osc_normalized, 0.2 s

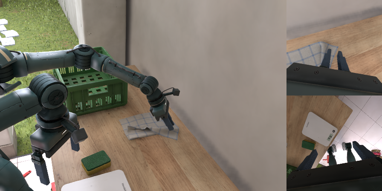R 480 3 261, 0 0 -100, 0 -100 0, 110. L 631 506 62, 50 10 -86, 23 -97 2, 20. Camera 827 -350 761, -30 79 -54, 92 39 5

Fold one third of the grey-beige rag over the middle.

[0.000, 0.000, 0.000, 0.000, 0.000, 0.000, -1.00, 0.062, 0.024, -0.076, 0.003, 0.001, -0.045, 0.63]
